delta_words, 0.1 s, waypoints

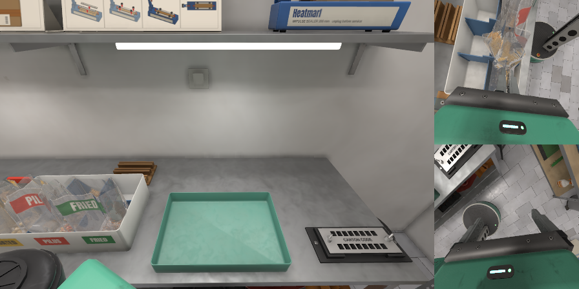R 542 313 -41, 7 99 13, 90 -1 -43, 110. L -644 404 335, 56 83 1, 3 -1 -100, 3. Base. Head 26 34. Camera 1440, 0 57 82, 100 0 0

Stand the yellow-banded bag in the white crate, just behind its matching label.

R right 1 tipaway 0 L down 10 away 1 ccw 1 open 40 B500500500 E497500
